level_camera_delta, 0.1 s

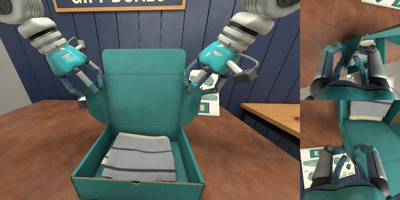R 133 82 295, -29 86 42, -66 -50 57, 28, tips 0 -20 123, 20 0 123, 0 21 123, -21 0 123. L -179 87 310, 31 87 38, 69 -49 54, 28, tips 0 21 123, 21 0 123, 0 -21 123, -20 0 123. Base. Head 0 22. Camera 331, 0 37 93, 100 0 0

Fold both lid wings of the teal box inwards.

R495500500499511502499t500502499i500500500m500499500r500500500 L505500500500489499484t500500500i500500500m500505498r500500500 B500500500
